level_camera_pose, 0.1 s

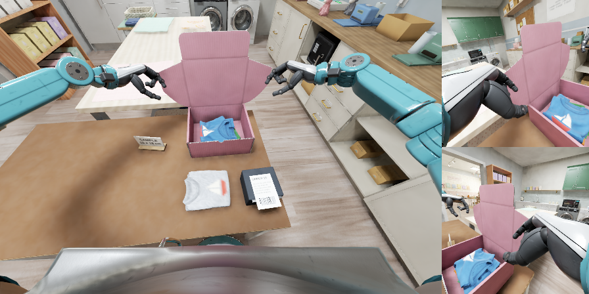R 188 310 494, -72 69 -9, -41 -31 86, 24, tips 15 20 124, 15 74 125, 7 43 74. L -221 316 478, 59 80 9, -21 27 -94, 25, tips 15 -19 124, 15 -74 125, 6 -44 75. Base. Head 0 54. Camera 1364, 0 81 58, 100 0 0
R547578373428569491459469586024t500500500i500500500m500500500 L445579370559580509479527406025t500500500i500500500m500500500 B500500500 E500500

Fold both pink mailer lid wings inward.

R552576378423564495471472591024 L441577371566574513491525404025
